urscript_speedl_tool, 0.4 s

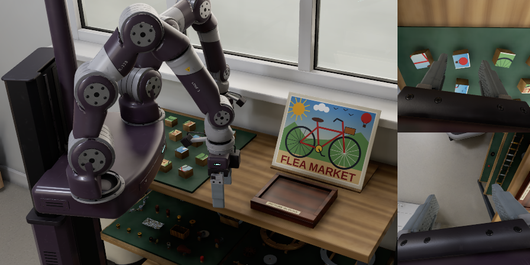R 12 834 1225, 0 100 0, 21 0 98, 94. L 21 987 1828, -1 100 -1, -69 -1 -73, 56. Base. Camera 1085, -3 48 88, 100 6 0

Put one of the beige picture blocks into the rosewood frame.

speedl(in_tool([0.000, 0.000, 0.000, 0.00, 0.00, 0.00]), a=5) # right
rq_move(0) # right
speedl(in_tool([-0.046, -0.005, 0.057, 0.01, 0.02, -0.71]), a=5) # left
rq_move(103) # left
set_base([0.000, 0.000, 0.000])
